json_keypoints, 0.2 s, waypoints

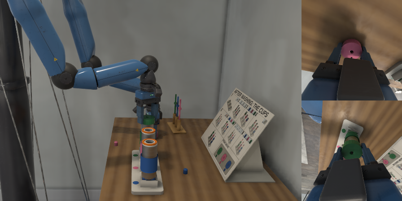R 482 7 176, 0 0 -100, 69 73 0, 59. L 464 254 16, 0 0 -100, 39 -92 0, 59. Base. Camera 690 -1169 586, -16 95 -27, 98 17 3
{"right": {"points": [481.9, 7.5, 296.0, 455.5, -21.5, 176.0, 509.5, 35.6, 176.0]}, "left": {"points": [464.1, 253.3, 135.6, 479.3, 217.3, 15.5, 448.8, 289.8, 15.7]}, "base": [0.0, 0.0, 0.000]}

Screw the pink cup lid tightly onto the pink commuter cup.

{"right": {"points": [481.7, 7.5, 294.6, 459.0, -17.8, 174.5, 506.0, 31.9, 174.7]}, "left": {"points": [464.9, 252.8, 149.3, 478.2, 221.8, 29.2, 451.9, 284.3, 29.3]}, "base": [0.1, 0.0, 0.000]}
